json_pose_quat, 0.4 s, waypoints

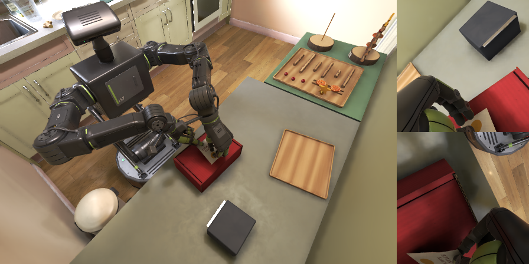R 555 7 898, 74 51 -44, -57 11 -82, 0, tips 14 42 124, 17 51 125, 6 45 63, -10 42 56, -22 42 51. L 619 14 907, -17 1 -99, -98 6 17, 6, tips 15 -37 125, 24 -57 125, 6 -57 125, -9 -40 66, -21 -39 59. Base. Camera 844 -275 1534, -42 41 -81, 74 68 -4
{"right": {"position": [0.555, 0.007, 0.898], "rotation": [0.508, -0.653, 0.544, -0.142], "gripper": 0.000, "thumb": [0.014, 0.042, 0.124], "index": [0.017, 0.051, 0.125], "middle": [0.006, 0.045, 0.063], "ring": [-0.010, 0.042, 0.056], "little": [-0.022, 0.042, 0.051]}, "left": {"position": [0.619, 0.014, 0.907], "rotation": [0.056, 0.684, -0.725, -0.062], "gripper": 0.006, "thumb": [0.015, -0.037, 0.125], "index": [0.024, -0.057, 0.125], "middle": [0.006, -0.057, 0.125], "ring": [-0.009, -0.040, 0.066], "little": [-0.021, -0.039, 0.059]}, "base": [0.000, 0.000, 0.000]}

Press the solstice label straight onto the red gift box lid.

{"right": {"position": [0.555, 0.007, 0.892], "rotation": [0.506, -0.652, 0.547, -0.140], "thumb": [0.018, 0.057, 0.117], "index": [0.020, 0.035, 0.118], "ring": [-0.011, 0.043, 0.056], "little": [-0.021, 0.041, 0.051]}, "left": {"position": [0.611, 0.015, 0.877], "rotation": [0.057, 0.683, -0.725, -0.063], "index": [0.024, -0.058, 0.125], "ring": [-0.009, -0.040, 0.067]}}
